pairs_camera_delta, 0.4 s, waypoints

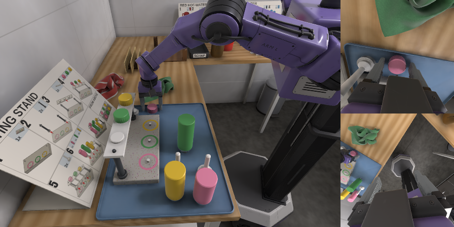R 200 -438 729, 1 76 65, 67 -49 55, 94. L -83 -31 806, 1 76 65, 100 -4 2, 68. Camera 529, -1 -76 -66

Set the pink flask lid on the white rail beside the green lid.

R: position x=+0 y=+0 z=+0 | L: position x=+0 y=-1 z=-1 rotation rx=+0.1 ry=+0.0 rz=+0.0 grip=-31
